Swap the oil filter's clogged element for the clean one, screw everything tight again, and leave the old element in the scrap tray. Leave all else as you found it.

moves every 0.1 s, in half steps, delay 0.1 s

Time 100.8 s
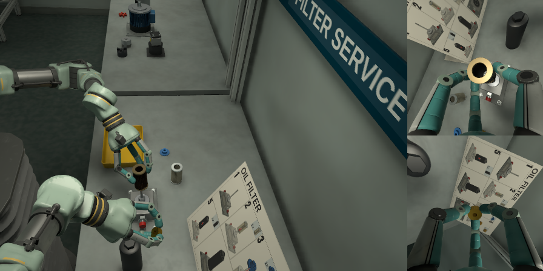C543 R490673351573567515568426501020t500482645i516509645m485509645e437611276 L475685407556567452435500424028t500544647i509494646m490494646e407666494

L496448500
L496470500
Rt499513494i483492491m517489490
hold
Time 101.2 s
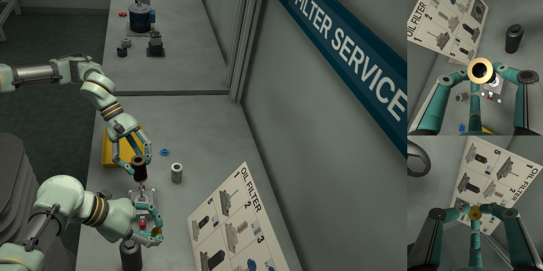C543 R490673351573567515568426501020t500482645i516509645m485509645e437611276 L475677407556567451435500424028t500544647i509494646m490494646e409660494

hold
L488500523500498500500t500491498i500504499
L478502548
L464506581502494502500
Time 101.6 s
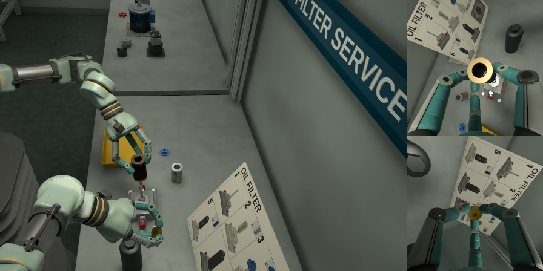C543 R490673351573567515568426500020t500482645i516509645m484508645e437611276 L475677409556567451435500424028t500544647i509494646m490494646e409660494

L454508605502494502500
L447510618502492502500
L444512626502492502500
L442512626502492504500
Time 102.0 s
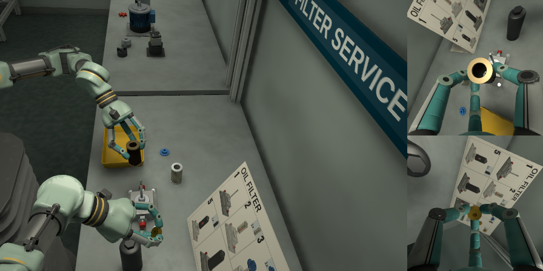C543 R490673351573567515568426501020t500482645i516509645m484508645e437611276 L468679425558568454438500422028t500544647i509494646m490494646e396660505

L442512628502492504500
L442512626
L444516626502492502500
L444524624502492502500
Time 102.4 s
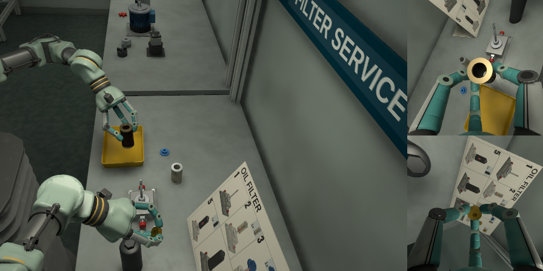C543 R490673351573567515568426501020t500482645i516509645m484508645e437611276 L459681446558569457441499419028t500544647i509494646m490494646e376657516

L447536620502490502500
L452560607502490504500
L459582587502490504500
L471606558504490502500
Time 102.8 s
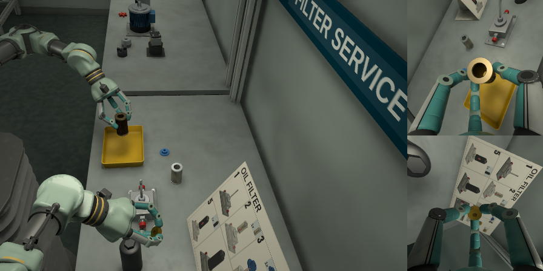C543 R490673351573567515568426501020t500482645i516509645m484508645e437611276 L451689466559570461445499416028t500544647i509494646m490494646e355653522

L483622533504492502500
L491622513504492502500
L496610502502494502500
L496584498
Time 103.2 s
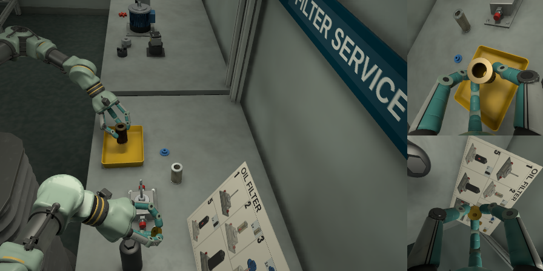C543 R490673351573567515568426501020t500482645i516509645m484508645e437611276 L448708472560572464449500414028t500544647i509494646m490494646e349655522

L496560496500496500500
L496540498
L496530498
Rt499513493m518490489
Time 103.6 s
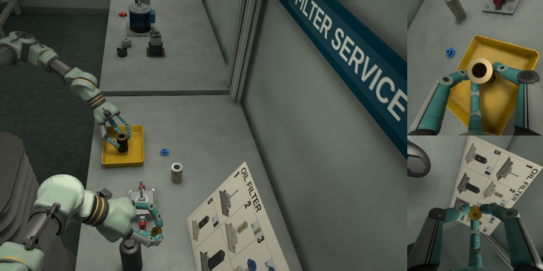C543 R490673351573567515568426501020t500482645i516509645m484508645e437611276 L448719472561572466451499413028t500544647i509494646m490494646e350660521

Rt499513493 L498508498
Rt499513494
hold
hold
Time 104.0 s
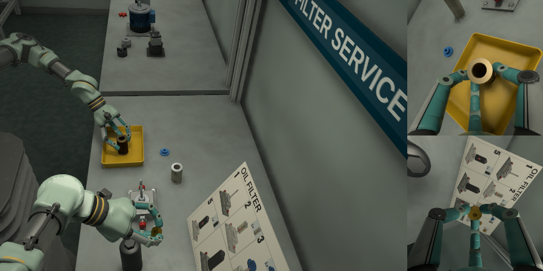C543 R490673351573567515568426501020t500482645i516509645m485509645e437611276 L448721472561572466451499413028t500544647i509494646m490494646e350661521

Rt499513494
hold
hold
L500498498
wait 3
Rt499513494i484492491 Lt500506500i502499500m498499500
Rt499513494
Rt499513494 Lt500506500
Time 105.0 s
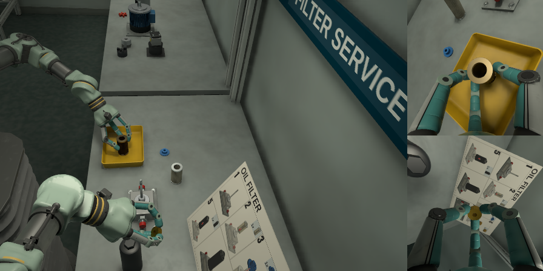C543 R490673351573567515568426501020t500482645i516509645m485509645e437611276 L448721472561572466451499413030t500546646i510493646m490494646e350661521

Rt499513493 Lt500506500i502499500m498499500
Rt499513493 Lt500506500i502499500m498499500
Rt499513494 Lt500506500
Lt500503500i502499500m498499500
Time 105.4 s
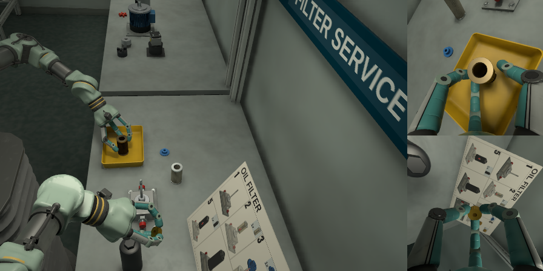C543 R490673351573567515568426501020t500482645i516509645m485509645e437611276 L448721471561572466451499413039t500554647i512492646m488493646e350661521

hold
Rt499513494 Li502499500m498499500
hold
Li502499500m498499500
Rt499513494
Rt499513494 Li502499500m498499500
Rt499513494 Li502499500
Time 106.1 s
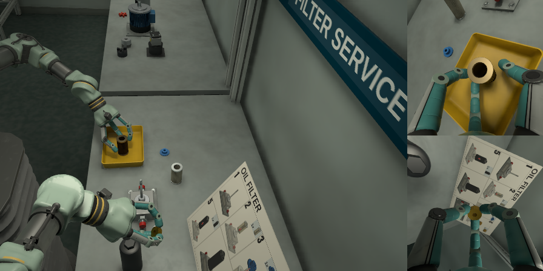C543 R490673351573567515568426501020t500482645i516509645m485509645e437611276 L448721471561572466451499413046t500556647i516490646m484491646e350661521

Rt499513494 Lm498499500
Rt499513494 Li502499500
Rt499513494 Li502499500m498499500
Rt499513494 Li503499500m498499500
Rt499513493 Lm498499500
Rt499513493 Li503499500m498499500
Rt499513494 Li503498500m498499500
Rt499513494 Lm497498500
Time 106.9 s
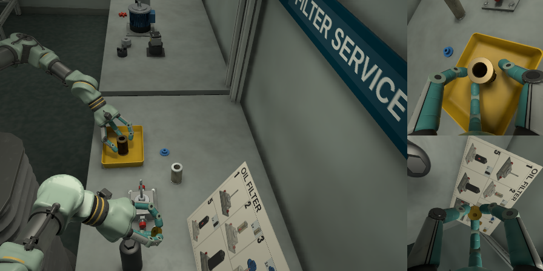C543 R490673351573567515568426501020t500482645i516509645m485509645e437611276 L448721472561572466451499413052t500556647i521488646m480489646e350661521

Li503498501
Li504498501m497498501
Lm497498501
Lm497498500
Li502499500m497499500
Lm498499500
L496494500
L492478503
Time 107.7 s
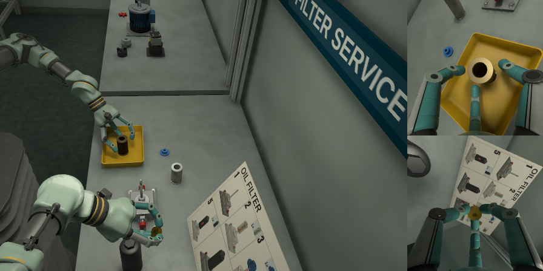C543 R490673351573567515568426501020t500482645i516509645m485509645e437611276 L448721471561572466451499413060t500556647i526485647m475486646e350661521

L485458509
L479434512
L473418514
L473400514
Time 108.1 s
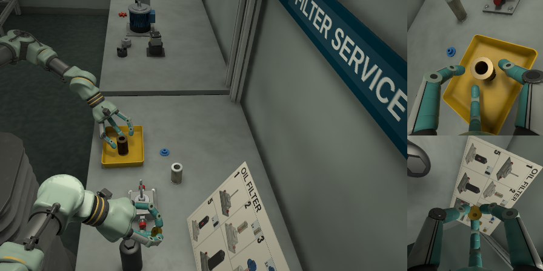C543 R490673351573567515568426501020t500482645i516509645m485509645e437611276 L446716473561572466452499413061t500556647i526485646m474485646e348657522

L481392509
L519408483500498498500
L562438457498494496500
L595466433498492494500
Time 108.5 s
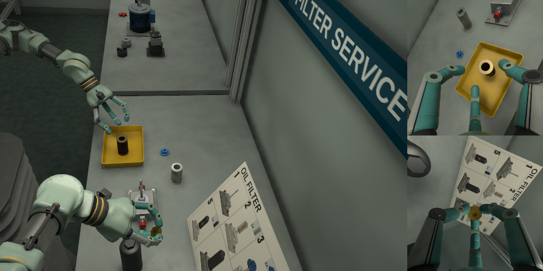C543 R490673351573567515568426501020t500482645i516509645m485509645e437611276 L444700475561572466452500412061t500556647i526485646m474485646e344650523

L614482425498490494500
L620490421498490494500
L620494421496490494500
L619494419496490494500
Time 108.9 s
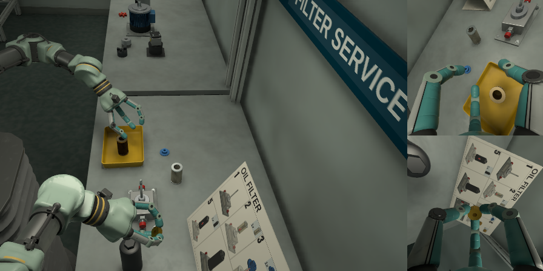C543 R490674351573567514568426501020t500482645i516509645m485509645e437611277 L461696464564570468456500410061t500556647i526485646m474485646e363661519

L616496421498490494500
L614512425499490492500
L606528432499490492500
L582544448498492494500
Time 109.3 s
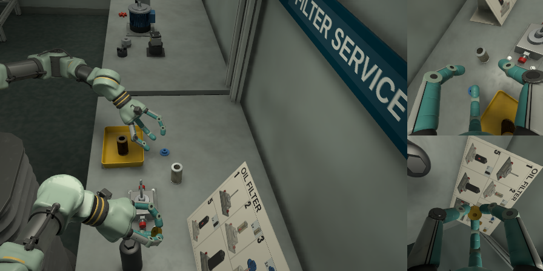C543 R490673351573567515568426501020t500482645i516509645m485509645e437611276 L481696451568567471461500408061t500556647i526485646m474485646e385669509

Rt499513494m518489489 L555548466498494494500
Rt499513494 L527538484498496496500
Rt499513494
Rt499513494
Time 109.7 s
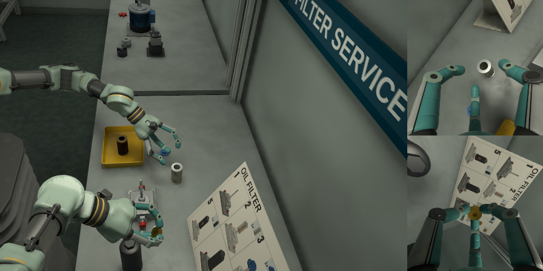C543 R490673351573567515568426501020t500482645i516509645m485508645e437611276 L493703444571565472464500407061t500556647i526485646m474485646e393675501

Rt499513494
Rt499513494
Rt499513493
Rt499513493
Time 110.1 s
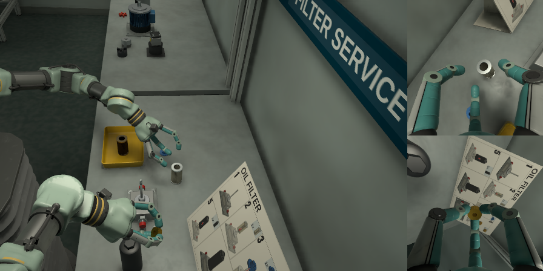C543 R490673351573567515568426501020t500481645i516509645m485508645e437611276 L493704444572564473465500406061t500556647i526485646m474485646e393676501

Rt499513494
Rt499513494
Rt499513494
Rt499513494
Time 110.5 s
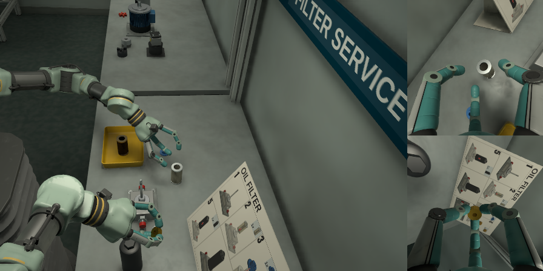C543 R490673351573567515568426501020t500481645i516509645m485508645e437611276 L493704444572564473465500407061t500556647i526485646m474485646e393676501

Rt499513494
Rt499513494
Rt499513494
Rt499513494
Rt499513494 L496496500
Rt499513494
Rt499513494 L502508498
Rt499513494 L510528497
Rt499513494 L517548493
Rt499513494 L521560492
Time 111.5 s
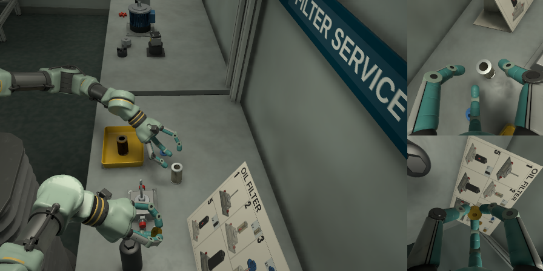C543 R490673351573567515568426501020t500481645i516509645m485508645e437611276 L494707444572564473465500407061t500556647i526485646m474485646e394677500

Rt499513494 L521560490
Rt499513494 L519552489
Rt499513494 L515542489
Rt499513494 L513538489
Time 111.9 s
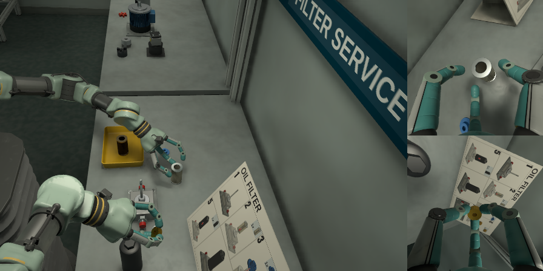C543 R490673351573567515568426501020t500481645i516509645m485508645e437611276 L498717443572564473464500407061t500556647i526485646m474485646e395682496

Rt499513494 L511530491
Rt499513494
Rt499513494
Rt499513494
